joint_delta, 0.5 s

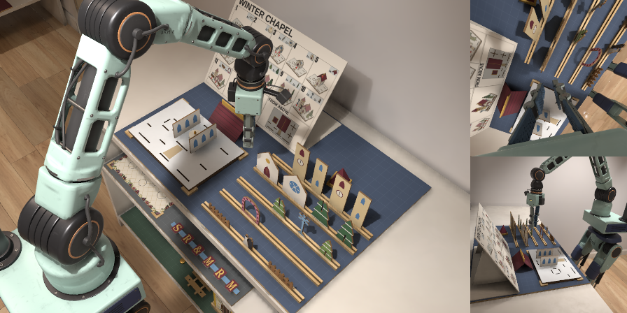R joints -17 32 -13 98 9 51 49, 534 62 985, 0 0 -100, -75 -66 0, 22. Torso joints 399. Base. Camera -45 -543 1914, 42 48 -77, 75 -66 0

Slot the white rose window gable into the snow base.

R554527443465542521599500 B500500500
